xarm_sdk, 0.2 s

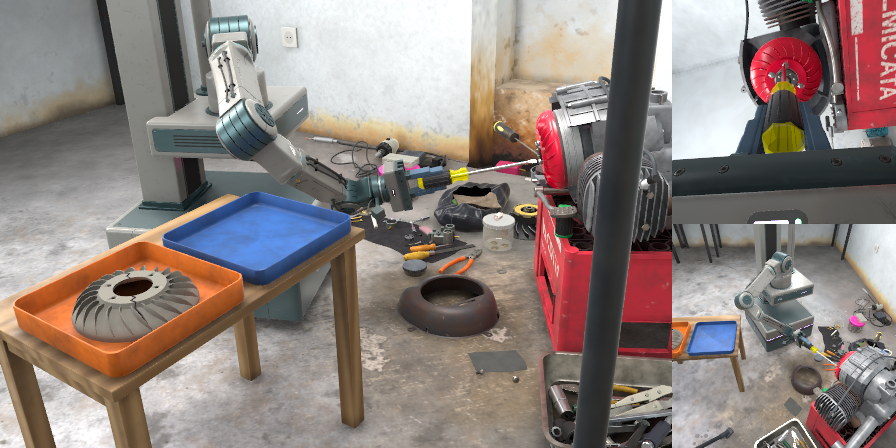R 559 -70 358, 97 14 19, 16 19 -97, 31. Base. Camera 745 -1589 952, -25 87 -42, 97 25 -6
arm.set_servo_cartesian([559.4, -70.0, 358.1, -78.8, 9.6, -80.1])
arm.set_gripper_position(238)
base.move(0.0, 0.0, 0.0)

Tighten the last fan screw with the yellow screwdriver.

arm.set_servo_cartesian([561.8, -71.8, 357.1, -78.6, -21.8, -86.3])
arm.set_gripper_position(163)
